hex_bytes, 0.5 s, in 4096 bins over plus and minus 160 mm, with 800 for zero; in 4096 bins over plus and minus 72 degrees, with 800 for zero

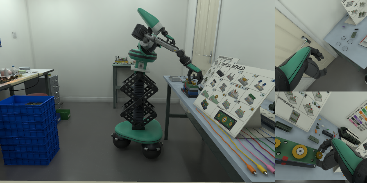R 396 260 1231, 0 100 1, 96 0 -27, 32, tips 15 24 124, 24 71 125, 6 71 125, -10 40 66, -21 39 59. L 383 39 2194, 2 100 0, -97 1 25, 36, tips 15 -21 124, 24 -72 125, 6 -73 126, -10 -40 66, -21 -39 60. Base. Camera 1164, 0 26 97, 100 -2 0

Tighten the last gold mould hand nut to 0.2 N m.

8038038007F4805724AA37FE80380C800800800800800800800800800800800800800800800800800800A08800800800800800800800800800800800800800800800800800800
